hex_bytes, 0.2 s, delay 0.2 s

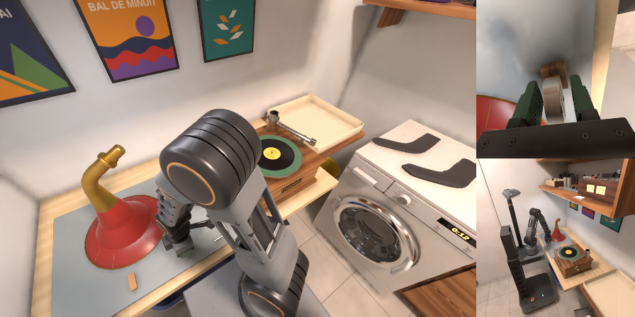R -181 663 239, -6 100 -3, 52 0 -85, 40. Base. Camera 714, 0 72 69, 100 0 0

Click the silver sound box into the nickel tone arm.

800800800800800800FFF800800800
